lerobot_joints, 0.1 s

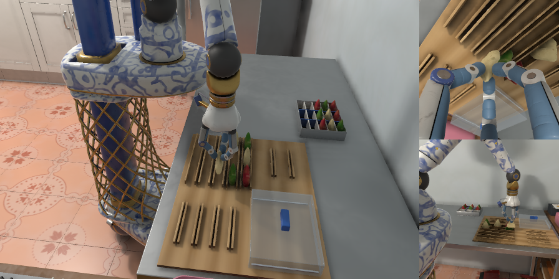R joints 51 40 -9 105 10 35 -84, 304 -393 103, 1 -1 -100, 96 30 0, 11, tips 0 -14 146, 11 7 146, -12 7 145. Torso joints 579. Base. Camera 354 -1044 629, -10 80 -60, 99 13 2
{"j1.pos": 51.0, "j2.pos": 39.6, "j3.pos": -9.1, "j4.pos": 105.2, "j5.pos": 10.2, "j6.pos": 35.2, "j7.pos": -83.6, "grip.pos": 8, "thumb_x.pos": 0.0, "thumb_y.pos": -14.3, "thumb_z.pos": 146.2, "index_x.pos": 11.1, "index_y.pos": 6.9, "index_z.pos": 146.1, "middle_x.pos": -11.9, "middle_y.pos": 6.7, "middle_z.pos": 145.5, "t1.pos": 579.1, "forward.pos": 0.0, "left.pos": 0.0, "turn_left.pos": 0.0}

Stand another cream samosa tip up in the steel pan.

{"j1.pos": 47.0, "j2.pos": 34.6, "j3.pos": -10.1, "j4.pos": 106.6, "j5.pos": 9.1, "j6.pos": 39.0, "j7.pos": -79.6, "grip.pos": 0, "thumb_x.pos": 0.0, "thumb_y.pos": -11.7, "thumb_z.pos": 145.4, "index_x.pos": 8.1, "index_y.pos": 3.9, "index_z.pos": 144.1, "middle_x.pos": -8.9, "middle_y.pos": 4.7, "middle_z.pos": 144.5, "t1.pos": 579.1, "forward.pos": -0.1, "left.pos": -0.1, "turn_left.pos": 0.0}
